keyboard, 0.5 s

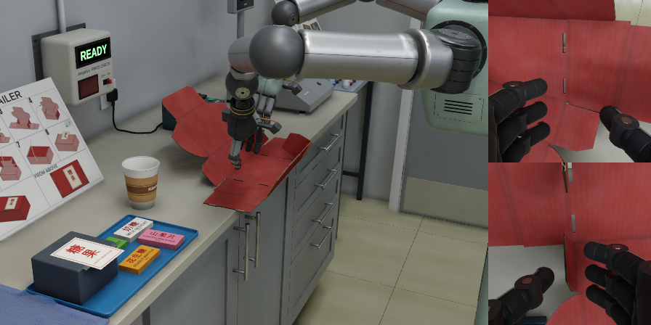R 70 586 1789, -13 99 5, -38 0 -93, 28, tips 0 -23 145, 23 22 146, 0 22 147, -23 22 147. L 12 593 1525, 4 91 41, -40 39 -83, 48, tips 0 37 145, 23 -29 147, 0 -28 147, -23 -25 146. Base. Camera 1598, 1 37 93, 100 -2 0

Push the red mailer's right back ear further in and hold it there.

L> x18 thumb 0 -7 0 index 0 7 0 middle 0 7 0 ring 0 7 0
